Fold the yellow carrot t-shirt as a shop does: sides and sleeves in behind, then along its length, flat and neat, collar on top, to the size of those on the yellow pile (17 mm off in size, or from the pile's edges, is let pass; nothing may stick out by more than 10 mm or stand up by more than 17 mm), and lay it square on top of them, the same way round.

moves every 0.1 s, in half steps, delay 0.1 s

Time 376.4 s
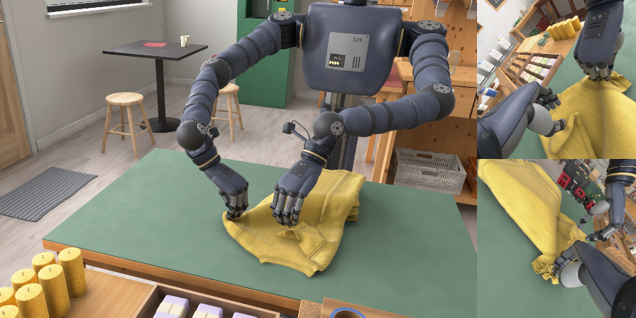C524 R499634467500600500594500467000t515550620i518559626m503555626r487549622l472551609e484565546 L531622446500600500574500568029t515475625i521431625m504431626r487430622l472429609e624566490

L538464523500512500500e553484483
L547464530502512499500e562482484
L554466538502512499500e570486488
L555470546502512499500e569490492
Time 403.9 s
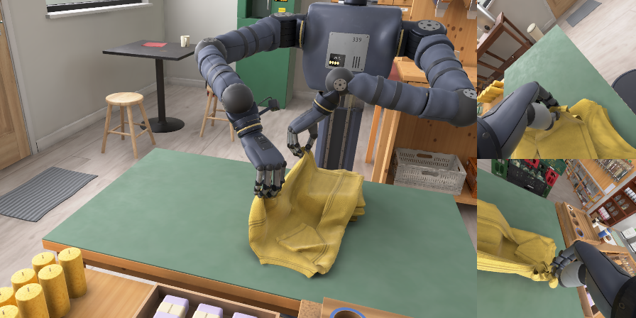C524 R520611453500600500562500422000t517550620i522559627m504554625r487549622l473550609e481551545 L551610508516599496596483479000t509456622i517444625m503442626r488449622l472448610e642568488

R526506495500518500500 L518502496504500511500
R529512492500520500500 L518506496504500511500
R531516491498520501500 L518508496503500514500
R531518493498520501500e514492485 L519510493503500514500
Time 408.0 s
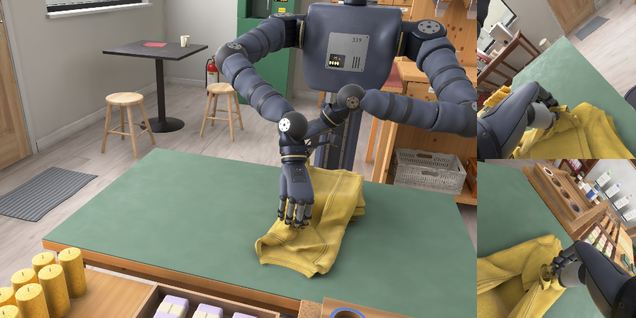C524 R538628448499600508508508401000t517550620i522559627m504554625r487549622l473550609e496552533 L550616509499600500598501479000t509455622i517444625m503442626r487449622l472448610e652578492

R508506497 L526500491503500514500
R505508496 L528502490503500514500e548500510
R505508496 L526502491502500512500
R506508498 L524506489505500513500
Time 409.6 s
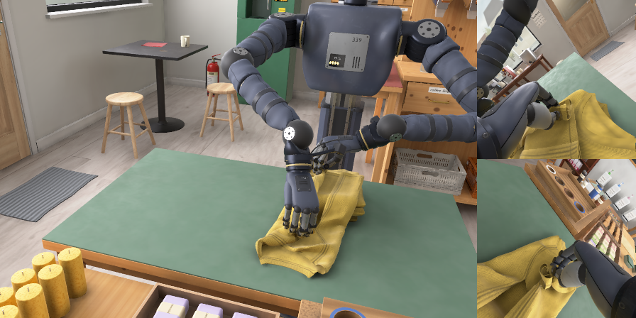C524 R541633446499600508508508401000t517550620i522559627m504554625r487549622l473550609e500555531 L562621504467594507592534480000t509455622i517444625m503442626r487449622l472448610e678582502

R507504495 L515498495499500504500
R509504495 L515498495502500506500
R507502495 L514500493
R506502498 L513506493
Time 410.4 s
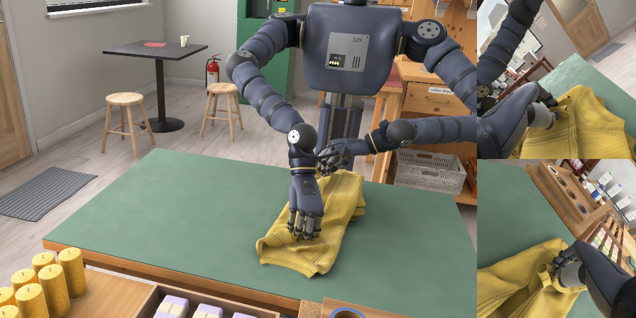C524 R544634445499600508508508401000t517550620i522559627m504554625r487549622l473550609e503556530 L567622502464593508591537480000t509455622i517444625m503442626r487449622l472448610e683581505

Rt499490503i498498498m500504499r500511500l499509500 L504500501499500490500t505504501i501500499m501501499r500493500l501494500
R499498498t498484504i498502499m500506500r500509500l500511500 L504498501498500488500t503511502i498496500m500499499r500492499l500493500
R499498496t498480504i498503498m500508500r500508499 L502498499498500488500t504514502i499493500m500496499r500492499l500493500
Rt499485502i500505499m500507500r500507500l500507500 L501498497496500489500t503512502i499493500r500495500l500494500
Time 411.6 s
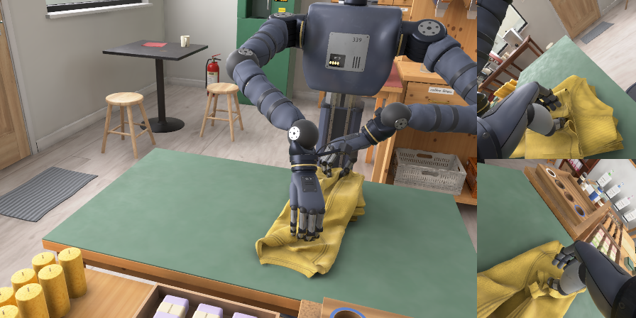C524 R544631443499600508508508401027t514526625i521568625m504568625r487568622l473570609e503555529 L572622500489599502598511481021t515472624i521435625m504435625r487435621l472433610e679576499

R498478501 L523496494497490486500t500501500i500498500m500499500r500498500l500499500e506480494
R496478501 L525492493498482494500i500499500m500499500
R497480503 L526486495499478498500t500502500i500499500m500498500r500498500l500498500
R497480503 L529484498502476499500i500499500
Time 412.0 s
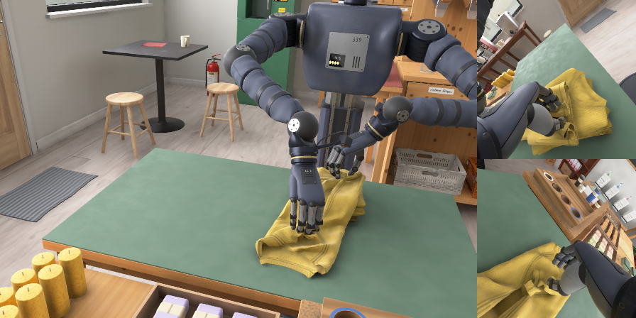C524 R543626443499600508508508401029t514525625i521569626m504569625r487570622l473572609e502552530 L578621498500600500599500489024t515472624i521434625m504434625r487433621l472432610e681572498

R495480504 L529478498500474500500t500502500i500498500m500498500r500498500l500498500
R495480504e492482501 L530474500500474500500r500499500
R495478504 L530470502500474500500t500502500i500498500m500498500r500498500l500498500
R494478506 L532468501500474500500m500499500
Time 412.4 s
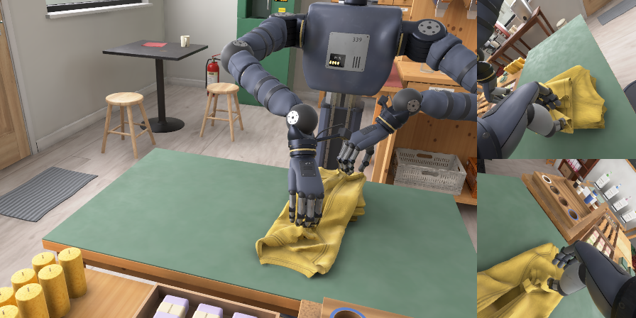C524 R542622444499600508508508401029t514525625i521569626m504569625r487570622l473572609e500550530 L584617498500600500600500506027t515474624i521432625m504432625r487432621l472430610e688570501

R496484506 L526476501500482500500
R497494503 L511488502500492500500
hold
hold
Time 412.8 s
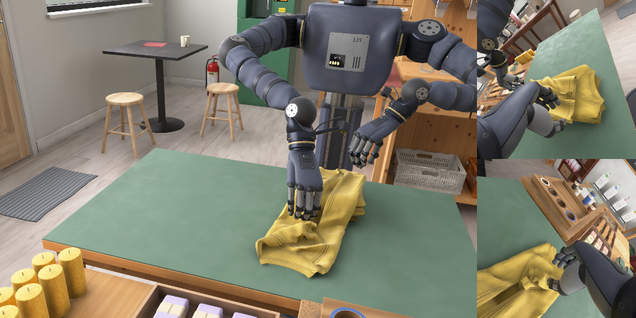C524 R541618445499600508508508401029t514525625i521569626m504569625r487570622l473572609e498547531 L590611498499600500598501522030t515475624i521431625m504431625r487430621l472429610e693567504

R500500500
hold
R502502499502500499500t501501500i500499500m500499500r500499500l500499500
R509512495508496499500
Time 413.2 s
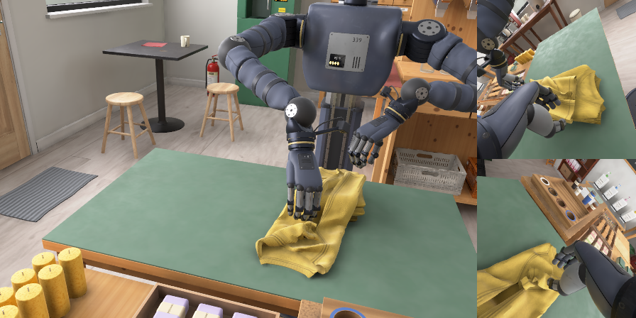C524 R541619445499600508508508401029t514525625i521569626m504569625r487570622l473572609e498547531 L590611498500600500598500522030t515475624i521431625m504431625r487430621l472429610e693567504

R518526491513492502500t500502500r500498500l500498500
R522530490516490503500i500498500m500498500
R519528489516490503500i500499500m500499500r500498500l500498500
R514528493516492503500t501506499i500497500m500499500l500498500
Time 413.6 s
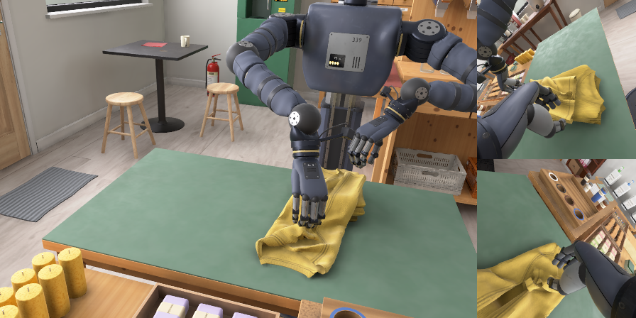C524 R544623444497599517513517402026t515526625i521568626m504568625r487568622l473570609e505551528 L589611498500600500598500522030t515475624i521431625m504431625r487430621l472429610e693567504

R508526497516492503500t500501500i500499500m500499500
R504526499i500499500
R502526499m500499500
R498528501500500500500
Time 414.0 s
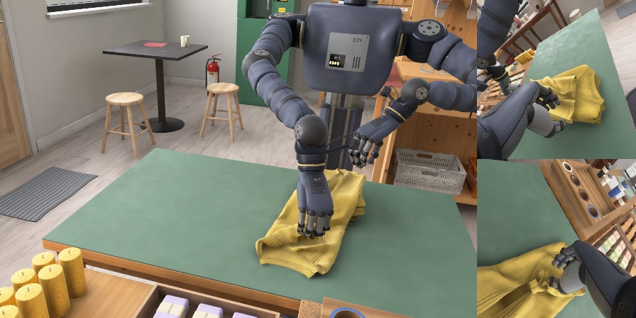C524 R546629443495596527518527405023t515529624i521566626m504567625r487567622l472568609e515555525 L590611498500600500598500522030t515475624i521431625m504431625r487430621l472429610e693567504

R496524501
R500520500
R501514502t500501500i500499500r500497500l500497500
R501506502t500506498i500497499m500499499r500494500l500494500
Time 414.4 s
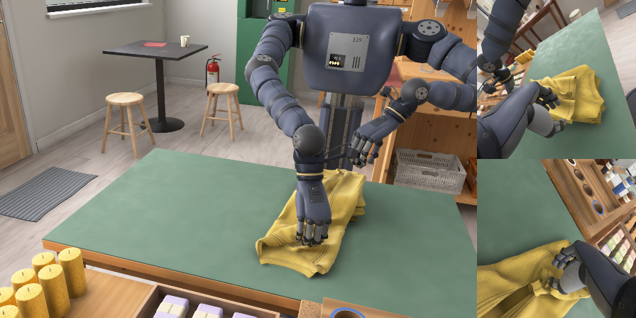C524 R546634443495596527518528406023t515528625i521566626m504566625r487567622l473568609e517559525 L589611498500600500598500522030t515475624i521431625m504431625r487430621l472429610e693567504

R499502503t501513496i500493498m500497499
R499500503t502522492i500488496m500494498
R499500504t503528487i499485494m500492497
R499500504t503522489i499488495m500493497r500499500l500499500
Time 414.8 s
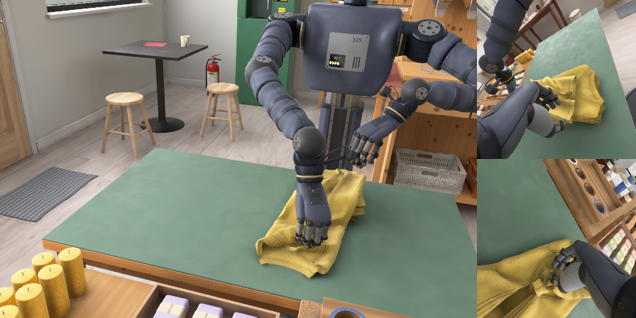C524 R546635443495596527518527405010t516537622i521560624m504564624r487561622l472563609e517559525 L589611498500600500598500522030t515475624i521431625m504431625r487430621l472429610e693567504

R499500504t503516492i500489496m500495498r500498500l500498500
Rt503513494i500488496m500497500r500498500
R499500504t503513494i499486495m500496500r500497500l500497500
Rt503514493i499485495m500496500r500497500l500497500
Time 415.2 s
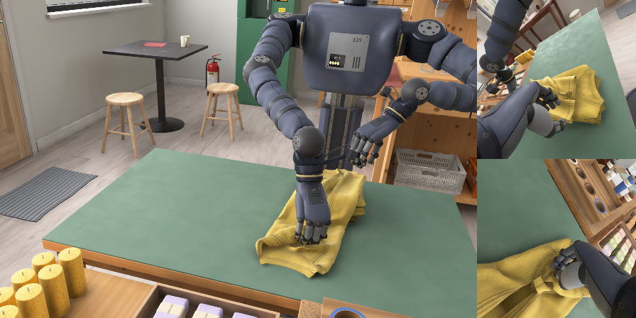C524 R546635444495596527518527405000t516552617i521557623m504556622r487559622l472561609e516559526 L590611498500600500598500522030t515475624i521431625m504431625r487430621l472429610e693567504

Ri499484494m501496499r500497500l500497500
R501498502t504515492m501496499r500497500l500497500
Rt504516491i498483493m500495498r500497500
Rl500498500
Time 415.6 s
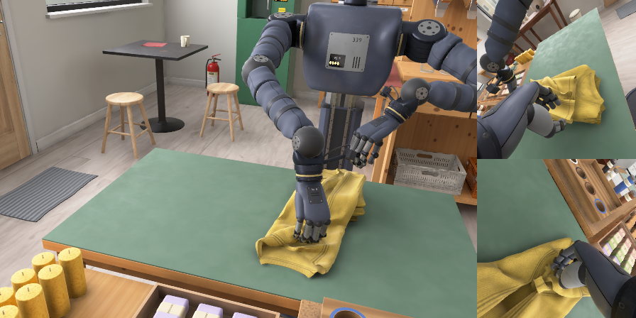C524 R546635445495596527518527405000t515552618i521556624m504555623r487556622l472558609e515559526 L590611498500600500598500522030t515475624i521431625m504431625r487430621l472429610e693567504

Rt504517491m500495498
Ri500482492r500499500l500499500
hold
Rt505518490m501495498r500499500l500499500
R500498500i501481492
R499496498m501494498
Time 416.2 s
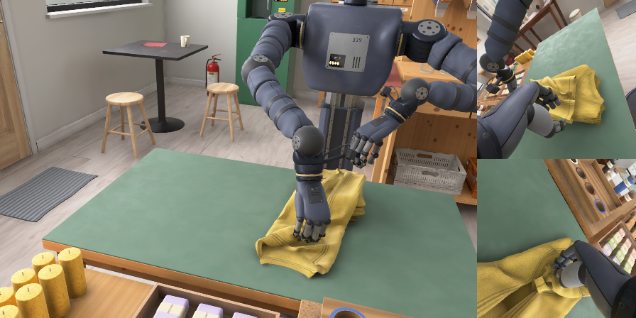C524 R546635445495596527518527405000t514552618i519557625m504554623r487553622l472555609e515559526 L590611498500600500598500522030t515475624i521431625m504431625r487430621l472429610e693567504

R501490496r500499500
R502484493i494489495m500493497r500498500l500498500
R503478490t502511494i495493498
R502476489t499484509i498505504m500499502r500495500l501495500
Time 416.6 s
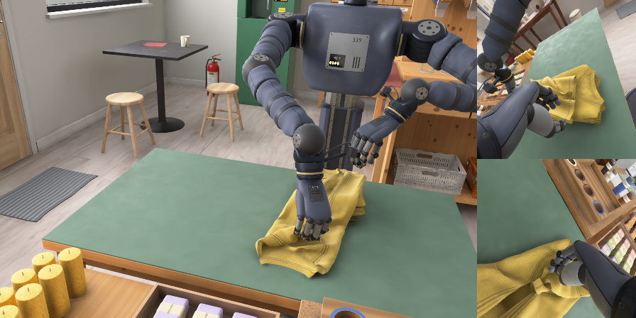C524 R546633444495596527518527405000t516560615i523547621m504552623r487552622l472554609e515558525 L589611498500600500598500522030t515475624i521431625m504431625r487430621l472429610e693567504

R502480489t501485509i500503503r500496500
Ri500499501m501497501
Rt501488506i499496499m501495500l500499500
Rt501488505i499498499m501499499r500504500l500504500
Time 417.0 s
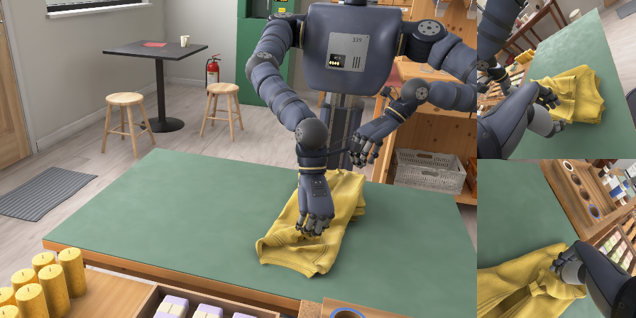C524 R547629442495596527518527405000t514558619i522552626m504551625r487547622l473549609e517557525 L590611498500600500598500522030t515475624i521431625m504431625r487430621l472429610e693567504

Rt500488504i500498500m500499499
Rt500488503
Rt500489503
Rt499489503i500498500
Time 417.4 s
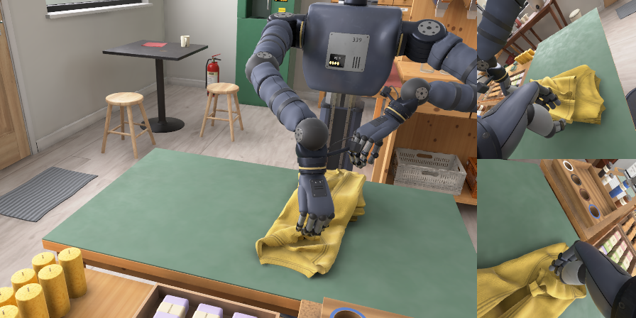C524 R547629442495596527518527405000t514556618i523551626m503550625r487551622l473553609e517557525 L589611498500600500598500522030t515475624i521431625m504431625r487430621l472429610e693567504

R499498503t499490503i501499500
R494488513489496498500t498488503i501502501m500502501r500501500l500501500
R489476527477492495500t498486504i501504501m499504501r500503500l500503500
R484476540472490493500t497480504i501510502m499509502r500507500l500505500
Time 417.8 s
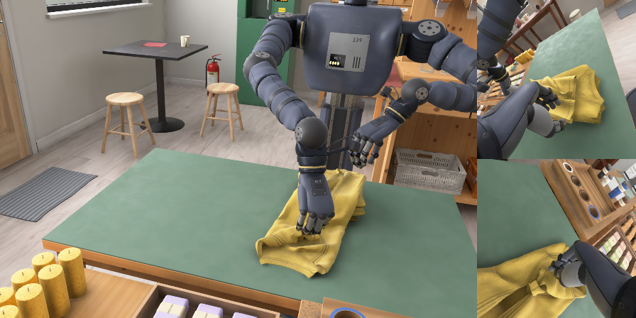C524 R547629442495596526518526405000t514555617i524550626m503549625r487551622l473553609e513556526 L590611498500600500598500522030t515475624i521431625m504431625r487430621l472429610e693567504

R486484545474488492500t497480504i501508502m499509502r500507500l500506500
R490492550483492493500i502510502m499509502l500505500
R492502556t499489503i501509502m501505501
R493510551500498500500i500508501m501502499
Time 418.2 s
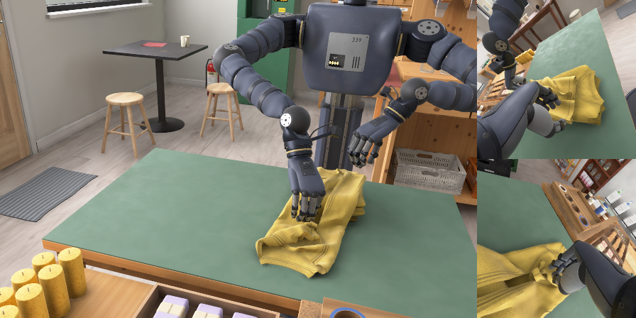C524 R544625452498600505526505404004t511537620i524555627m502557626r487559622l473560609e493553535 L589611498500600500598500522030t515475624i521431625m504431625r487430621l472429610e693567504

R493514541t502500501i499506501e475498519
R496516525t502501502e487500511
R499520509i499503500e499508503
R503526501t501501501i499502500e504514501
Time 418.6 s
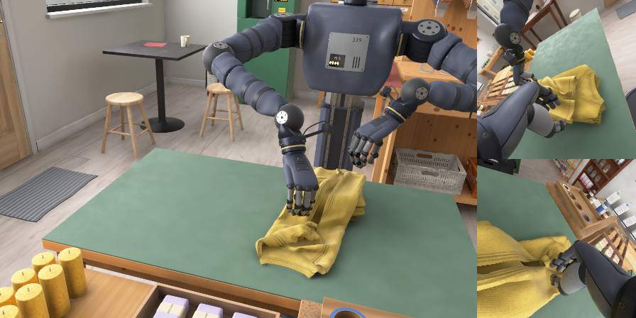C524 R542627460498600505527505404010t513534622i523560628m503559625r487559622l473561609e487553540 L589611498500600500598500522030t515475624i521431625m504431625r487430621l472429610e693567504

R501528497e508514497
R501524497t501500501
R501518497t501500501i500504500
R502510493i499504499m501499500
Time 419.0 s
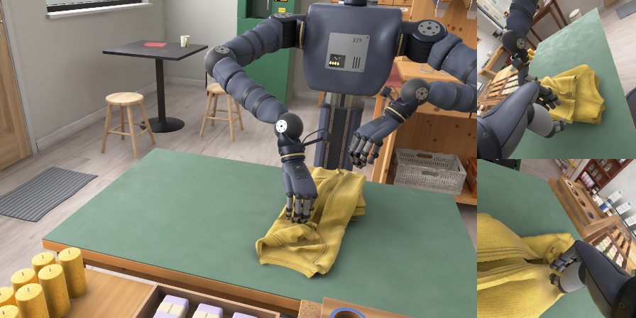C524 R543633460498600505527506404008t514535623i522557627m503559625r487559622l473561609e488556539 L590611498500600500598500522030t515475624i521431625m504431625r487430621l472429610e693567504

R504504488
R508502480
R508502474i500499499
R508500469
